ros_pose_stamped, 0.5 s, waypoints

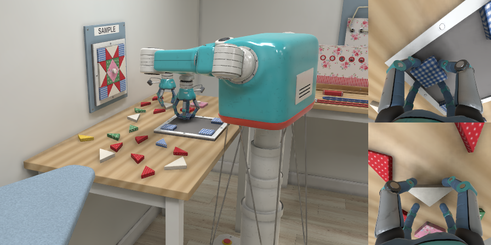R 606 -171 23, 0 0 -100, -1 -100 0, 68, tips 0 -41 123, 40 0 123, 0 41 123, -40 0 123. L 397 -24 31, 0 0 -100, -92 -40 0, 49, tips 0 30 122, 31 0 122, 0 -32 123, -31 0 122. Base. Camera -518 1374 535, 52 -79 -31, -83 -55 1
right_pose: {position: {x: 0.6059, y: -0.1706, z: 0.0235}, orientation: {x: 1.000, y: -0.007, z: -0.001, w: 0.000}}
right_gripper: {position: 0.0680}
right_thumb: {thumb_x: 0.0000, thumb_y: -0.0408, thumb_z: 0.1230}
right_index: {index_x: 0.0404, index_y: 0.0000, index_z: 0.1234}
right_middle: {middle_x: 0.0000, middle_y: 0.0406, middle_z: 0.1231}
right_ring: {ring_x: -0.0404, ring_y: 0.0000, ring_z: 0.1232}
left_pose: {position: {x: 0.3966, y: -0.0237, z: 0.0307}, orientation: {x: 0.836, y: -0.548, z: 0.000, w: 0.000}}
left_gripper: {position: 0.0489}
left_thumb: {thumb_x: 0.0000, thumb_y: 0.0304, thumb_z: 0.1223}
left_index: {index_x: 0.0313, index_y: 0.0000, index_z: 0.1224}
left_middle: {middle_x: 0.0000, middle_y: -0.0319, middle_z: 0.1225}
left_ring: {ring_x: -0.0311, ring_y: 0.0000, ring_z: 0.1223}
base: {forward: 0.0000, left: 0.0000, turn_left: 0.000}

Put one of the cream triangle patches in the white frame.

right_pose: {position: {x: 0.6055, y: -0.1712, z: 0.0109}, orientation: {x: 1.000, y: -0.007, z: -0.001, w: 0.000}}
right_thumb: {thumb_x: 0.0000, thumb_y: -0.0404, thumb_z: 0.1238}
right_index: {index_x: 0.0411, index_y: 0.0000, index_z: 0.1236}
right_middle: {middle_x: 0.0000, middle_y: 0.0402, middle_z: 0.1239}
right_ring: {ring_x: -0.0407, ring_y: 0.0000, ring_z: 0.1233}
left_pose: {position: {x: 0.3965, y: -0.0243, z: 0.0213}, orientation: {x: 0.836, y: -0.549, z: 0.001, w: 0.000}}
left_gripper: {position: 0.0339}
left_thumb: {thumb_x: 0.0000, thumb_y: 0.0078, thumb_z: 0.1120}
left_index: {index_x: -0.0004, index_y: 0.0000, index_z: 0.1064}
left_middle: {middle_x: 0.0000, middle_y: 0.0019, middle_z: 0.1054}
left_ring: {ring_x: 0.0006, ring_y: 0.0000, ring_z: 0.1063}
